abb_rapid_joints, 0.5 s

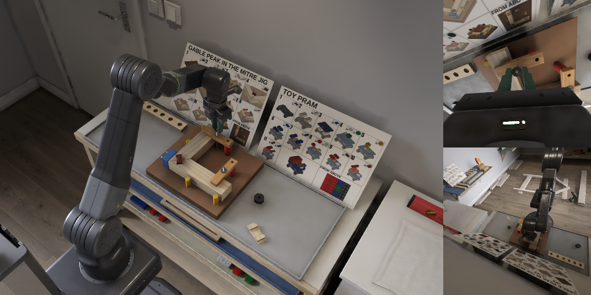R joints -8 48 68 0 64 23, 652 17 150, 0 1 -100, -27 -96 -1, 23. Torso joints 470. Base. Camera -173 -611 1226, 53 39 -75, 59 -80 0
MoveAbsJ [-7.8,47.7,68.3,0.4,63.9,23.0], vmax, fine, tool0;
g_MoveTo 22.7;
Set_torso [470.0];
Set_base [0.0,0.0,0.0];

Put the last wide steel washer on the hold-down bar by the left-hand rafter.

MoveAbsJ [-7.9,47.8,68.9,-0.1,62.8,23.4], vmax, fine, tool0;
g_MoveTo 1.4;
Set_base [0.0,-0.1,0.0];
